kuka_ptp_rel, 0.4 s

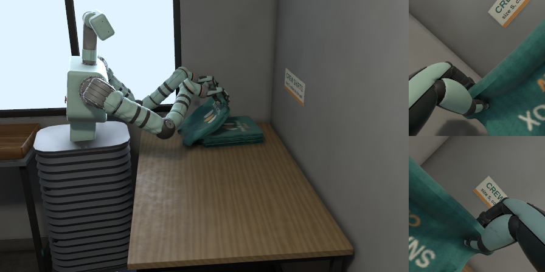R joints 60 12 -36 87 10 -88 82, 655 -13 222, 57 -3 -82, 82 -5 57, 4, tips 13 28 105, 20 44 106, 2 45 107. L joints 42 7 5 98 21 -71 24, 668 196 223, 57 -3 -82, -82 5 -58, 2, tips 12 -29 105, 17 -44 106, 3 -45 107. Torso joints 239. Base. Camera 65 -1875 856, 23 89 -38, 97 -25 0

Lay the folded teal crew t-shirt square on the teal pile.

R: PTP_REL {A1 1.01, A2 0.15, A3 -0.63, A4 -3.09, A5 -0.80, A6 2.78, A7 0.29}
R: GRIP(0.0)
L: PTP_REL {A1 0.66, A2 3.41, A3 -2.94, A4 -2.97, A5 -0.02, A6 2.86, A7 2.98}
L: GRIP(0.0)
SET_torso({t1 -1.8})
